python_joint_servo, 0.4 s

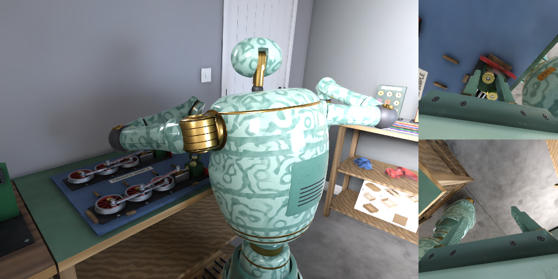R joints 106 135 -77 131 144 -129 -121, 169 -530 132, 2 -2 -100, -27 -96 1, 98. L joints 85 30 -72 135 -144 135 168, 332 97 79, 0 0 -100, -90 -44 0, 35. Torso joints 258. Base. Camera -495 633 508, 76 -56 -33, -59 -81 1
right.servo_j([1.847, 2.354, -1.352, 2.291, 2.507, -2.260, -2.113])
right.gripper.move(0.098)
left.servo_j([1.484, 0.522, -1.256, 2.362, -2.507, 2.365, 2.934])
left.gripper.move(0.035)
torso.move(0.258)
base.move(0.000, 0.000, 0.000)

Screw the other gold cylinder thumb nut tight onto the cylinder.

left.servo_j([1.486, 0.522, -1.258, 2.360, -2.505, 2.361, 2.926])
left.gripper.move(0.006)
